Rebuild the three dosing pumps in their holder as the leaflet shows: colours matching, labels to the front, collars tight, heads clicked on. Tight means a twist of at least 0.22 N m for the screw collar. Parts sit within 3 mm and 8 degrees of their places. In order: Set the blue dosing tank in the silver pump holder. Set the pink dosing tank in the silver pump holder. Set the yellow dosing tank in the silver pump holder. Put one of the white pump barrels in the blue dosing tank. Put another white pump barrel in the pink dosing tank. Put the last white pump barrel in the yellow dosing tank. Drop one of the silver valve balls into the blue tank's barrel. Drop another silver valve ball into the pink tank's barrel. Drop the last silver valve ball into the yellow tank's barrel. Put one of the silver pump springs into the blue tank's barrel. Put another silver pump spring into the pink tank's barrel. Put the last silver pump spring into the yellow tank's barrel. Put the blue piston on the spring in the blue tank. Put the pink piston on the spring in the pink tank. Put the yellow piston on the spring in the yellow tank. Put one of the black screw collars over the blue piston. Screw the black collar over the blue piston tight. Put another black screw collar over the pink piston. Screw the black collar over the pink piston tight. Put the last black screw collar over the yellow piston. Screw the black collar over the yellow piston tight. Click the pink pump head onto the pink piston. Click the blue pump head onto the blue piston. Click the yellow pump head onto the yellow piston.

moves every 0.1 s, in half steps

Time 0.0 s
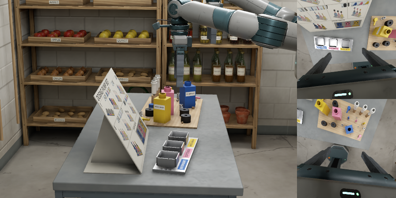C515 R574586813500600500499500600128e600532893 L531606696500600500499500600128e602551649

R502498501 L502498501
B501503502
B504511508
B508522516
L501502490 B512533524
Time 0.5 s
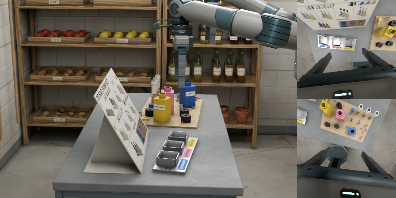C515 R570586805500600499496501600128e596532886 L532605686500600499495501600128e603551643

B515543531
B518551536
B520557541
B520561544
B520564545
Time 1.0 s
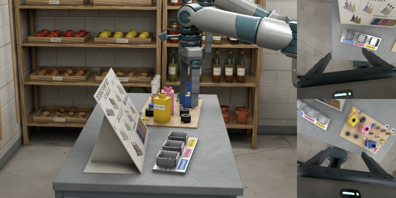C515 R559586755500600500481500598128e574532843 L538606632500600500481500598128e614551603

B521563545
B520561544
B519556541
B517550536
R504498508 B514541531
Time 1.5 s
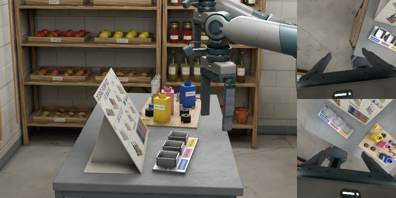C515 R556586706500600501468500595128e556532791 L552606582500600500468500595128e633551560

B511532524
L502494510 B508521515
B504510507
hold
hold
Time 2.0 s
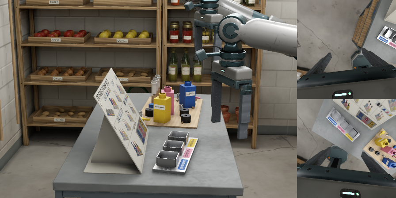C515 R556586691500600500463500593128e552532775 L558606566500600500463500593128e641551547

hold
hold
hold
hold
hold
